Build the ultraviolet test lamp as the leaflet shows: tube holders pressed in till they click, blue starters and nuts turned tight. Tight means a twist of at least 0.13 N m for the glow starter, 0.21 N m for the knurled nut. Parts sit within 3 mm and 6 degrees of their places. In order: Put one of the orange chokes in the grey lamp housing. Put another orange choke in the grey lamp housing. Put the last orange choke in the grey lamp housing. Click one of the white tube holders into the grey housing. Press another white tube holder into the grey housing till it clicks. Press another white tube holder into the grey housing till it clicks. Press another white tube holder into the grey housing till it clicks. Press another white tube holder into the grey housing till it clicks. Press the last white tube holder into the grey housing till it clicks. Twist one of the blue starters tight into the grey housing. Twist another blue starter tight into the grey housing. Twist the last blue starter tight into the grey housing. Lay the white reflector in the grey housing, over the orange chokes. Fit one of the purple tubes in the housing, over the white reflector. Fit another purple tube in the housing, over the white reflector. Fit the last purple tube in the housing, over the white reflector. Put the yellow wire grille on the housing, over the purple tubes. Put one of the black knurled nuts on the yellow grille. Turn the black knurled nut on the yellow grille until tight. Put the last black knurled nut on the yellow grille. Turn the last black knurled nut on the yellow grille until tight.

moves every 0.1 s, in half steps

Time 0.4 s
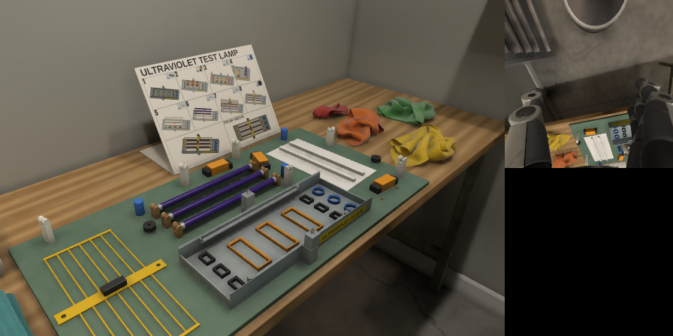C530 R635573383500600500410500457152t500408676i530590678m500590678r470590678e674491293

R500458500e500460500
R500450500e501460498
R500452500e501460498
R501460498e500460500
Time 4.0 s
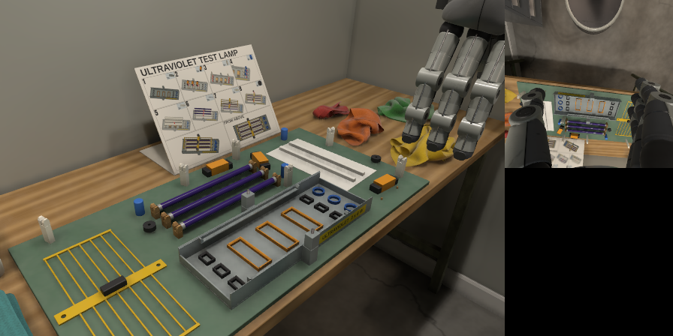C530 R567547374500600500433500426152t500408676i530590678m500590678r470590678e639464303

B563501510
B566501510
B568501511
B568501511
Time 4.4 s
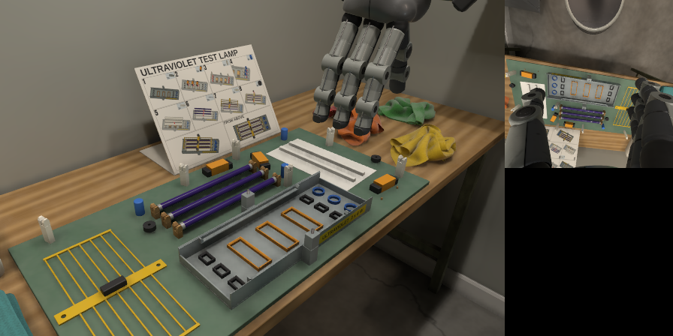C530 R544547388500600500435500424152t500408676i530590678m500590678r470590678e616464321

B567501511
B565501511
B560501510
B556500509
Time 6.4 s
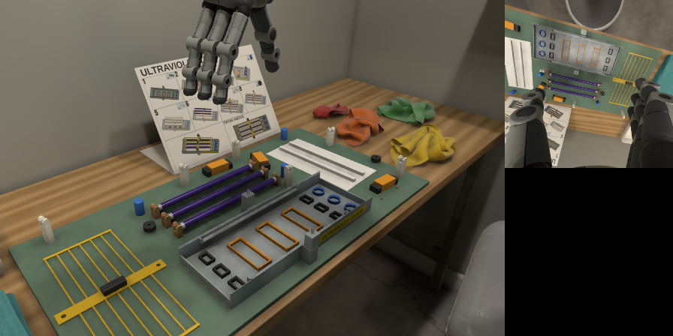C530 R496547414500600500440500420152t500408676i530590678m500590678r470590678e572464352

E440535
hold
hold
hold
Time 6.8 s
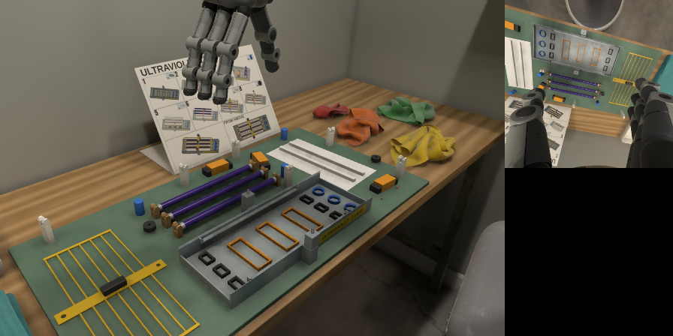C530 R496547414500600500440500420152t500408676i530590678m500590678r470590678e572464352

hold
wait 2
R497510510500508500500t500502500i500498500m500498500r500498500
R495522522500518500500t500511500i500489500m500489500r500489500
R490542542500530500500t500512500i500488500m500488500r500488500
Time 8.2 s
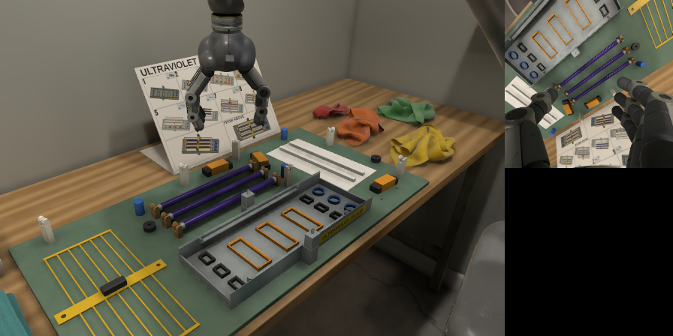C530 R487583450498600499400498501100t500432676i530556678m500556678r470556678e549484379

R479584584503562504500t500510500i500488500m500488500r500488500
R478584583504560505500t500511500i500488500m500488500r500488500
R479582584503560504500t500511500i500488500m500488500r500488500
R478584583504562502500t500511500i500488500m500488500r500488500
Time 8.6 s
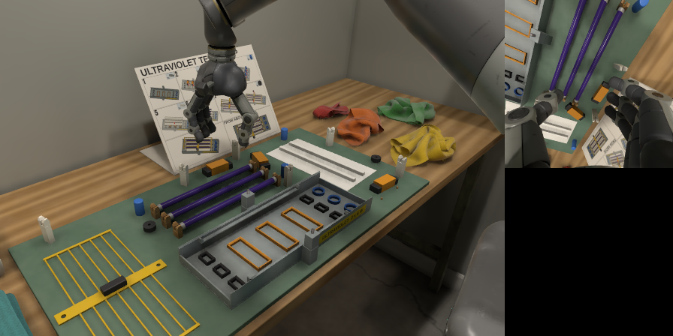C530 R483602469497600500411498546075t500443676i530541678m500541678r470541678e539503392

R479582579504558502500t500512500i500495500m500495500r500495500
R482574565504548505500t500512500i500495500m500495500r500495500
R488562550504536505500t500512500i500496500m500496500r500496500
R493542530504520502500t500512500
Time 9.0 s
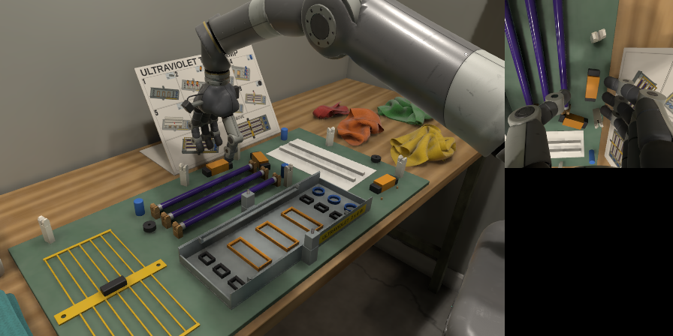C530 R479619483498600503435496576054t500456676i530534678m500534678r470534678e534524401

R494524512502510501500t500503500
R495510504t500511498i500493499m500493499r500493499
Rt500502500i500499500m500499500r500499500
Rt500510498i500495499m500495499r500495499
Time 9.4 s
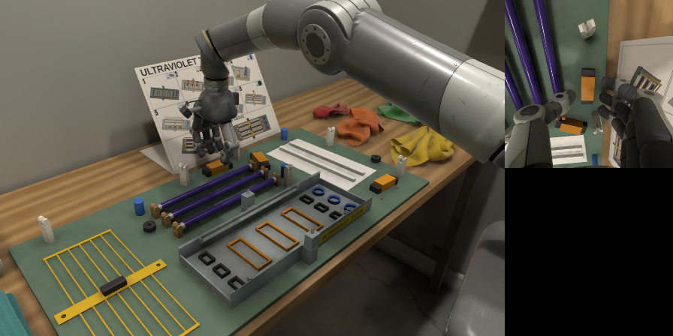C530 R479622485498600503438496579041t500465675i530529678m500529678r470529678e533529403

Rt500501501i500503501m500503501r500503501
hold
hold
R500508500i500501500m500501500r500501500
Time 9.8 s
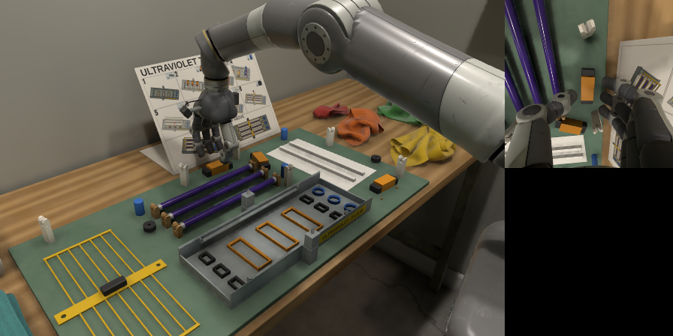C530 R479622485497600504438496578041t500467676i530531679m500531679r470531678e533528403

R499518497
R499530497
R498534499502498501500t500504500i500495500m500495500r500495500
R500528500t500505500i500494500m500494500r500494500
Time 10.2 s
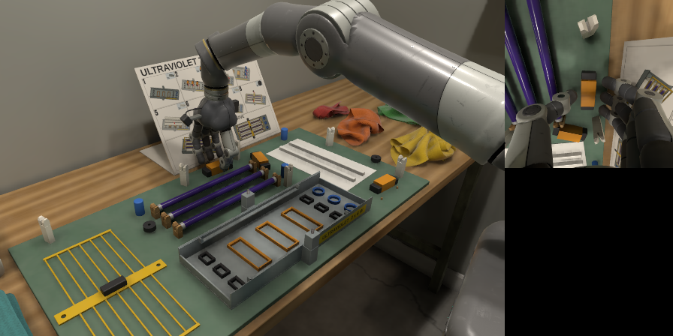C530 R478627485497600504438496578041t500467676i530531678m500531678r470531678e533531403

R500516500t500505500
R500506500t500505500i500494500m500494500r500494500
Rt500505500i500494500m500494500r500494500
Rt500505500i500494500m500494500r500494500
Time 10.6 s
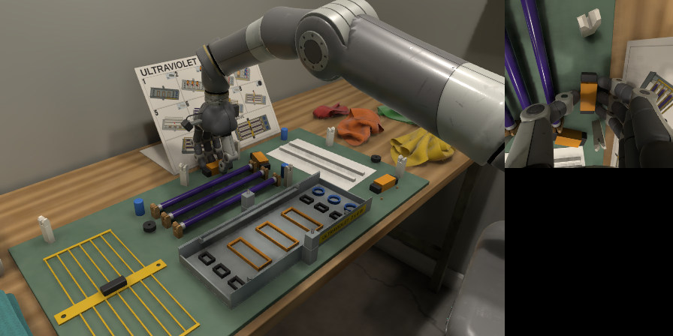C530 R478630485497600504437495578028t500472676i530524678m500524678r470524678e533531403

Rt500501500i500494500m500494500r500494500
Rt500507497i500496498m500496498r500496498
Rt500519493i500491496m500491496r500491496
Rt500530487i500486494m500486494r500487494
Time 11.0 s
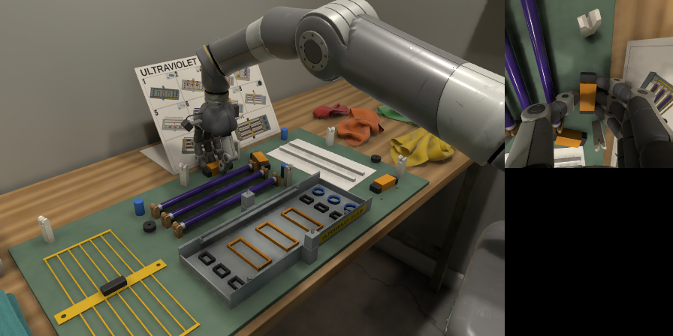C530 R478630485497600504438495578023t500474676i530520678m500520678r470520678e533531403

Rt500531486i500485494m500485494r500485494
hold
R500496500i500484494m500484494
R500494500
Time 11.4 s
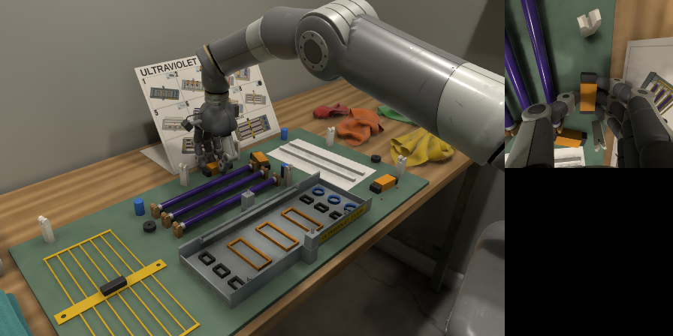C530 R478630485497600504438495578022t500475675i530520678m500520678r470520678e533531403

R500484500
R501472498
R505456496500496500500
R513442489500490500500
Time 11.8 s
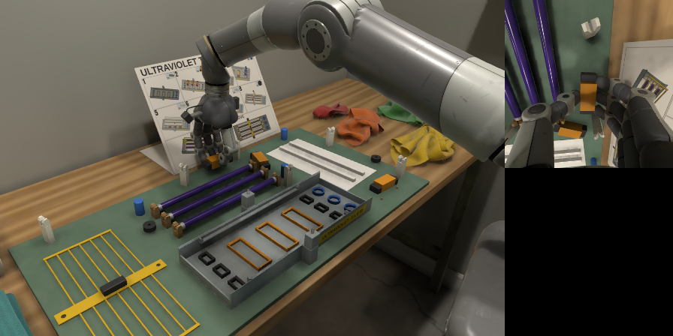C530 R479623484497600504436495576022t500475675i530520678m500520678r470520678e533527402

R529446470500476500500
R545458451500460500500
R557476437498448499500
R563490429498442499500
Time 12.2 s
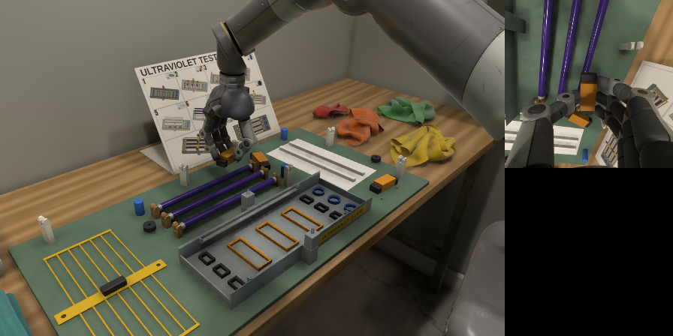C530 R489616472495600503414494551022t500475675i530520678m500520678r470520678e540507396

R569498423498436499500
R577498416498430499500
R582498411499426497500
R582498410499426497500
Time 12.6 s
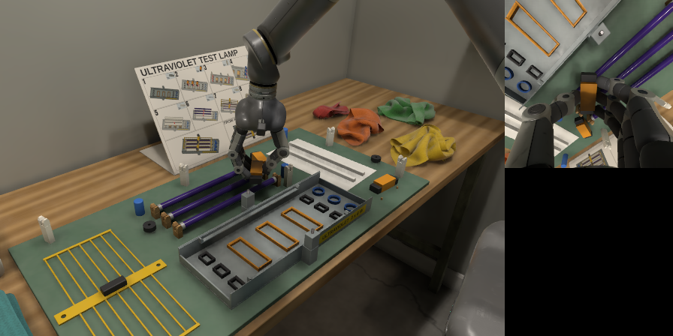C530 R506616454494600501400495499022t500475675i530520678m500520678r470520678e553489389

R582498410498426499500
R582498410498426499500
R576502418499430497500
R566512428499440497500
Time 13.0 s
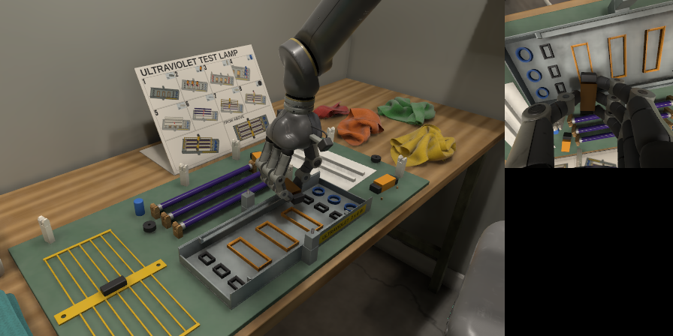C530 R522616436495600499413495451022t500475675i530520678m500520678r470520678e568477382

R550526447496456498500
R529536470496474498500
R514536487498488499500
R505526496
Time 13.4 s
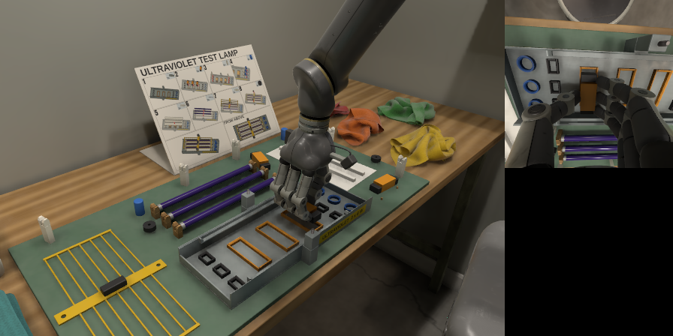C530 R530624428496600497427495432022t500475675i530520678m500520678r470520678e571477383

R501514498
R500504500500500500500
hold
hold
hold
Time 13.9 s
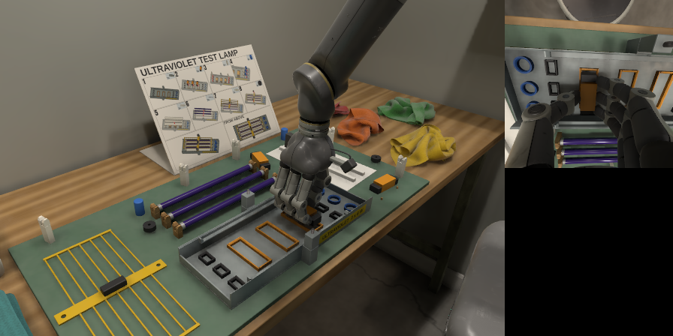C530 R530625428496600497427495432022t500475675i530520678m500520678r470520678e570478384

hold
R500502500498500499500
R498506499497500501500
R498512499497500501500
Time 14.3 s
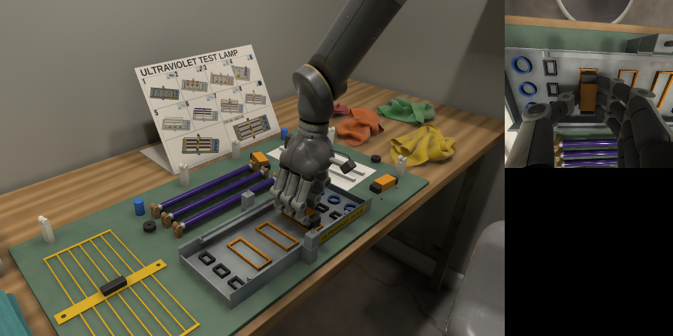C530 R529627428496600496427494432022t500475675i530520678m500520678r470520678e570478385

R500514500497500501500e490510511
R500512500
R499510502t500522491i500488496m500488496r500488496
Rt500508498i500496499m500496499r500496499
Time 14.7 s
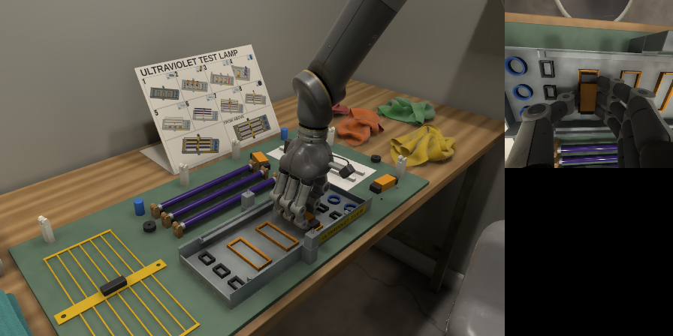C530 R529629428495600495427493432022t500475675i530520678m500520678r470520678e569480387

Rt500499500i500501500m500501500r500501500
Rt500498500i500502500m500502500r500502500
Rt500497500i500503500m500503500r500503500
Rt500496500i500504500m500504500r500504500
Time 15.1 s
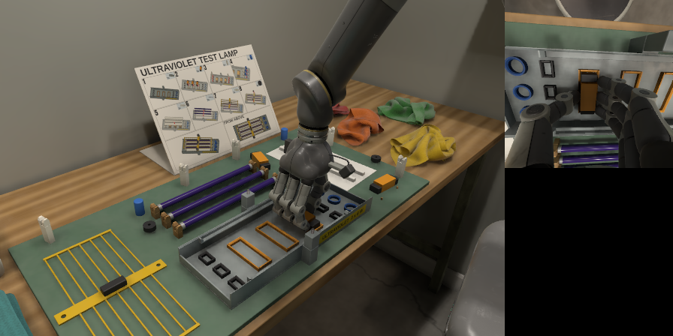C530 R529629428495600495427493432028t500472676i530524678m500524678r470524678e569480387

Rt500496500
hold
Rt500499500i500502500m500502500r500502500
Rt500501500r500502500
Rt500501500
Rm500501500
hold
Ri500501500
hold
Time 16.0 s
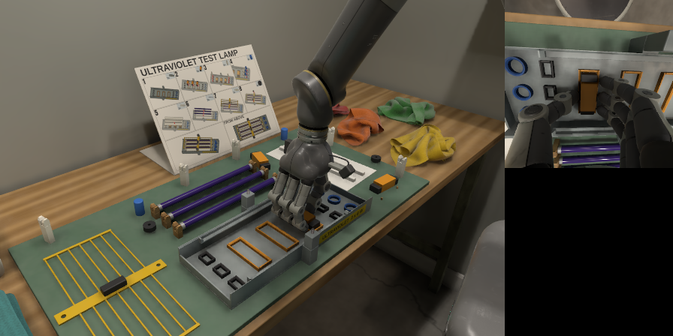C530 R529629428496600495427493432034t500470676i530528679m500528678r470528678e569480387

R500498500
R501490498
R503478499
R509464505500506500500
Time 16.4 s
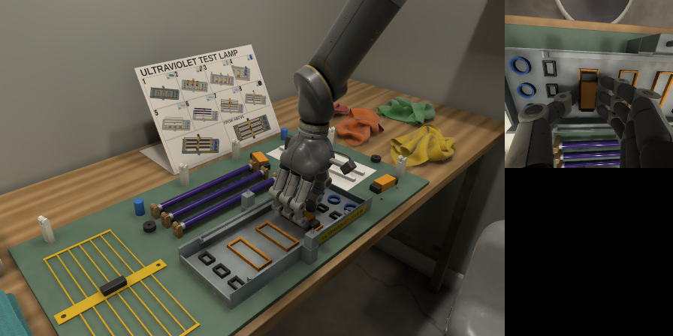C530 R530626428495600495426493433034t500470676i530528679m500528678r470528678e570479385

R519458512500516500500t500496501i500503500m500504500r500504500
R536462525500532500500t500496501
R557470538500548500500t500497500
R579484552500564500500
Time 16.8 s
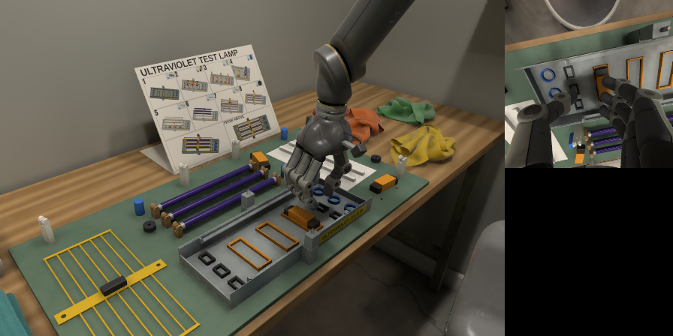C530 R540618435494600497410493457041t500467676i530531679m500532679r470532678e574474381

R591494560501574498500
R596500563501580498500
R594500562500580500500
R596500563501580498500
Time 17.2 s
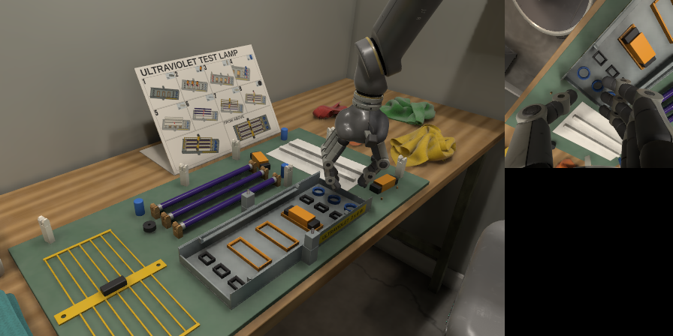C530 R558618447493600500401494510042t500467676i530531679m500532679r470532678e579475384

R596500563499580497500
R593502559501576498500
R589504559501572498500
R573510546501560498500
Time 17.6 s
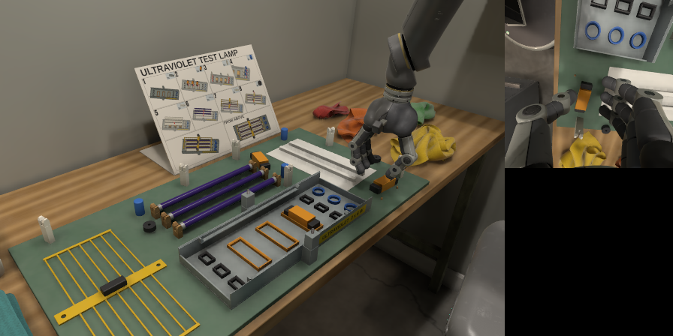C530 R581619462496600503428495569042t500467676i530531679m500532679r470532678e581479390

R552514534501544498500
R528514519501524498500
R512512508501510498500
R504506505
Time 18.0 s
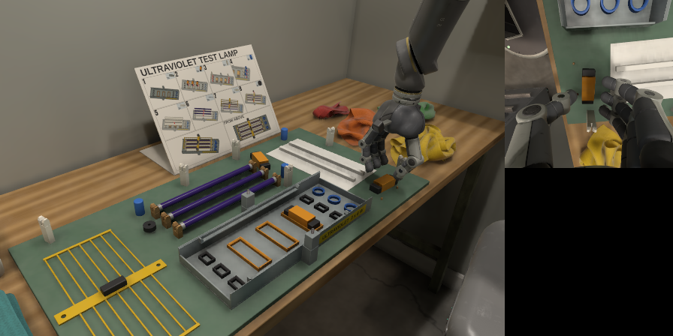C530 R587622466497600504440495580042t500467676i530531679m500532679r470532678e581482394

R500502500
hold
hold
hold
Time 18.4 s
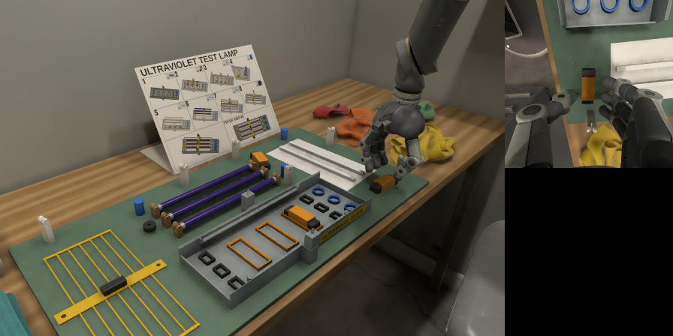C530 R587622466497600504440495580042t500467676i530531679m500532679r470532678e581482394

R500508500
R500518500499498502500
R498530499
R498536499t500504500i500495500m500495500r500495500
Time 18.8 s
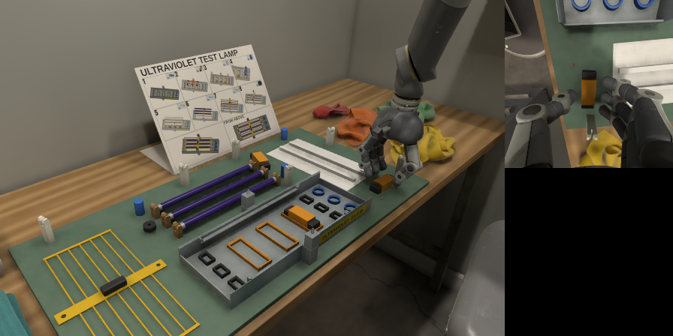C530 R587627466497600503439495579042t500467676i530531679m500532679r470532678e581484396

R498528499t500505500i500494500m500494500r500494500
R500516500t500505500i500494500m500494500
Rt500505500i500494500m500494500r500494500
Rt500505500i500494500m500494500r500494500
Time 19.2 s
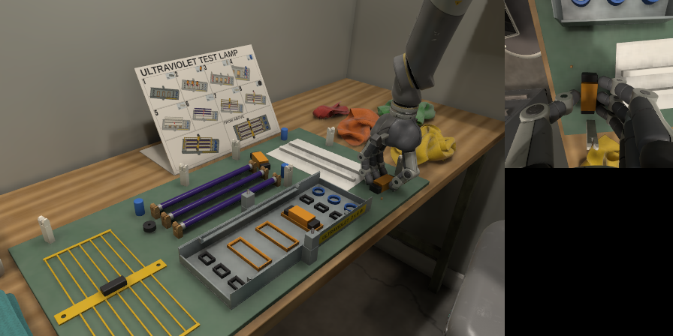C530 R587630466497600503439495579028t500473676i530524679m500524679r470524678e581487399

R500500500t500505500i500494500m500494500r500494500
Rt500502500i500499499m500494499r500494499
Rt500510497i500494498m500494498r500494498
Rt500522491i500488495m500489496r500490496
Rt500530486i500483494m500485494r500485494
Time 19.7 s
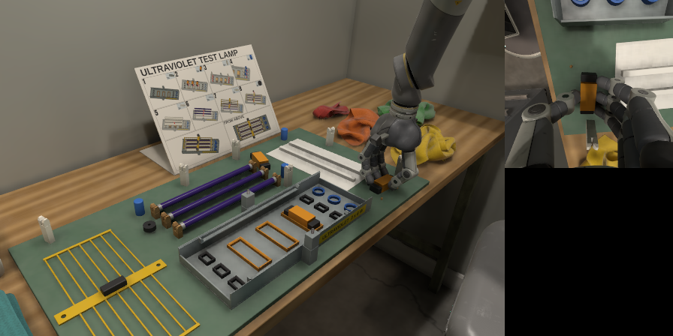C530 R587630466497600504439495579024t500474676i530521678m500521679r470521678e581487399

Rm500485494
Rt500529486i500483494m500484494r500484494
R500496500t500529487
R500494500
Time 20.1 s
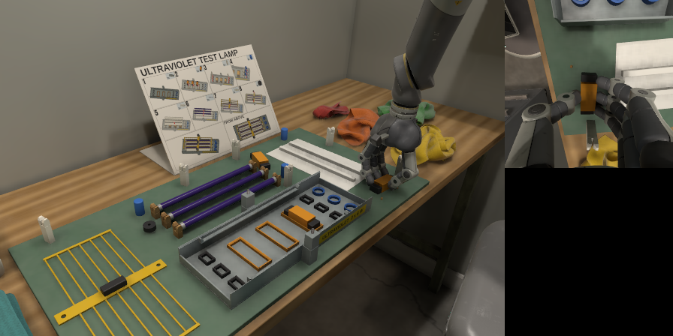C530 R587630466497600503439495579022t500476675i530521678m500521678r470521678e581487399

R500484500
R498474499500498500500
R495458497500496500500
R487444491500492500500
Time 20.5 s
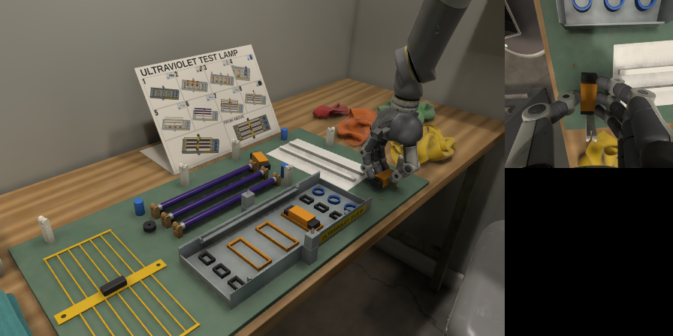C530 R587626466497600503438495579022t500476675i530521678m500521678r470521678e581484396

R467446476500478500500
R446460461500464500500
R425478445501452498500
R410492435500440500500
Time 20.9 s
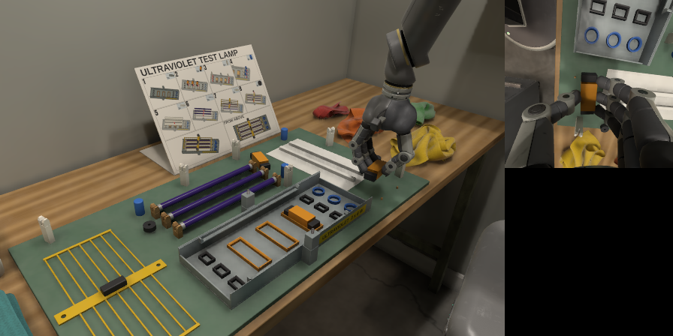C530 R578616459496600503424495564022t500476675i530521678m500521678r470521678e580476386

R403496430498436499500
R403498430500436500500
R402498429500436500500
R402498429498436499500
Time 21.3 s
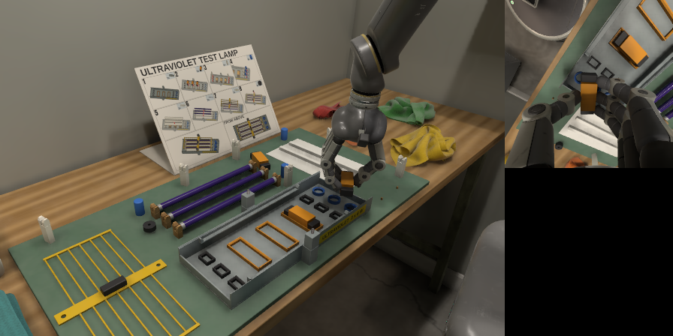C530 R553616442495600501401495514022t500476675i530521678m500521678r470521678e577473379

R402498429497434501500
R403498430499434502500
R403498430499436502500
R404500433500438500500
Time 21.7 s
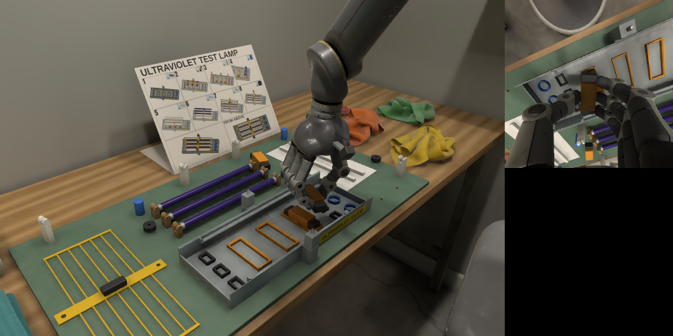C530 R531616426495600498407495464022t500476675i530521678m500521678r470521678e572472374

R416508441500446500500e465508493
R431518451499456502500
R454530467499470502500
R477536484500484500500
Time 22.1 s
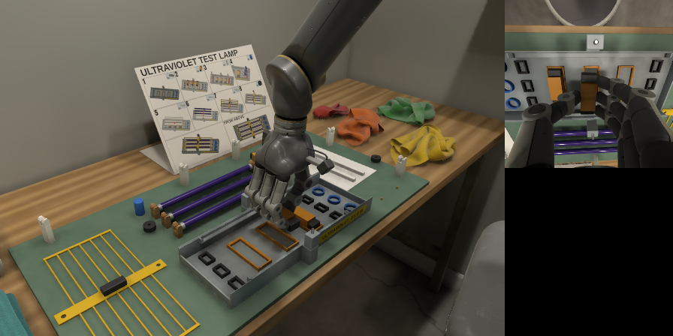C530 R516620415496600497425495434022t500476675i530521678m500521678r470521678e564474375

R492530494
R499518497499498502500
R500508500
hold
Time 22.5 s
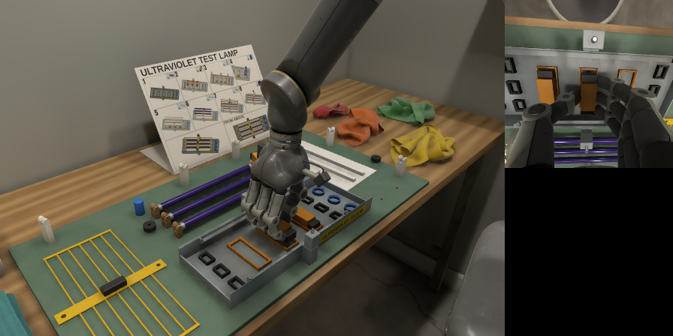C530 R515625414496600497427495432022t500476675i530521678m500521678r470521678e562477378

hold
hold
hold
R500502500498502499500
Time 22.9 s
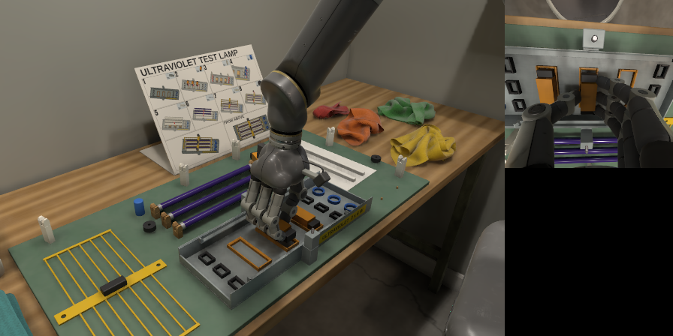C530 R515625414496600496427495432022t500476675i530521678m500521678r470521678e562477378

R500506500496502500500
R500512500496500500500
R502516501
R500514500
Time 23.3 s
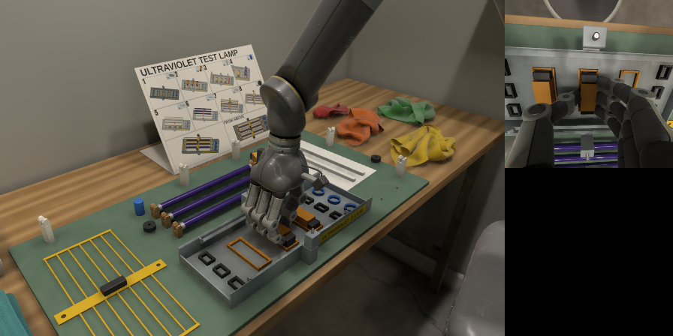C530 R515628414496600494427493432022t500476675i530521678m500521678r470521678e561479381

R500510500t500522491i500487496m500487495r500488496
Rt500508498i500496499m500496499r500496499
Rt500499500i500501500m500501500r500501500
Rt500498500i500502500m500502500r500502500
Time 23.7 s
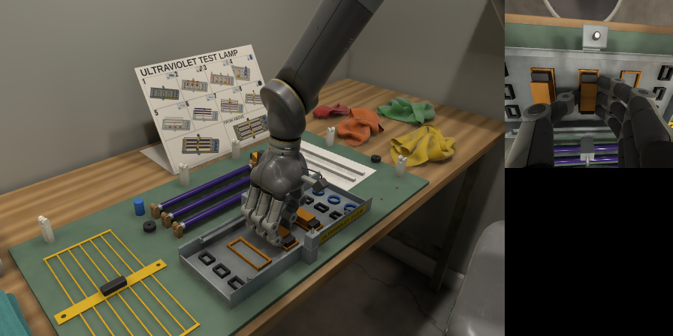C530 R515629414496600494427493432024t500475676i530522679m500522679r470522678e561479381

Rt500497500i500503500m500503500r500503500
Rt500496500i500504500m500504500r500504500
hold
Rt500498500i500504500m500504500r500503500
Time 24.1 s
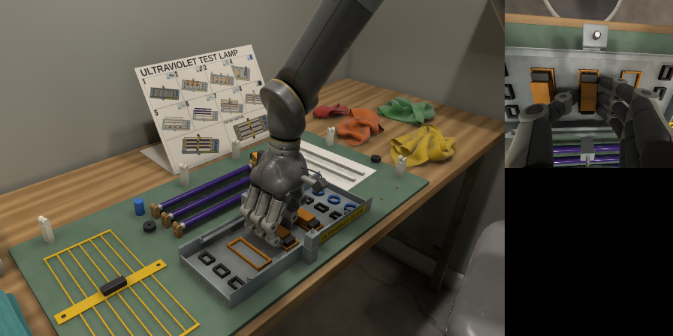C530 R515629414496600494427493432033t500470676i530526679m500526679r470526678e561479381

Rr500502500
hold
hold
hold
R501484498
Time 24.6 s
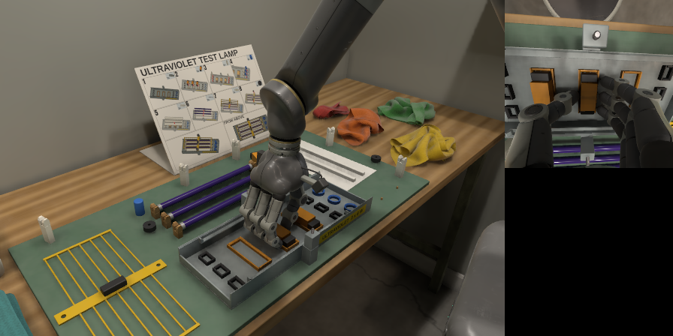C530 R515629414496600494427493432035t500470676i530528679m500528679r470528678e561479381

R501468498
R500460500
R500464500
R500480500
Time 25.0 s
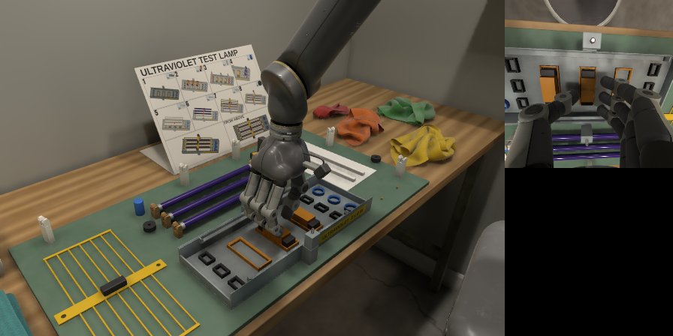C530 R515621414496600494427493432035t500470676i530528679m500528679r470528678e564476377

R500494500
hold
hold
Rt500499500r500501500
Rt500491503i500514503m500509502r500514503
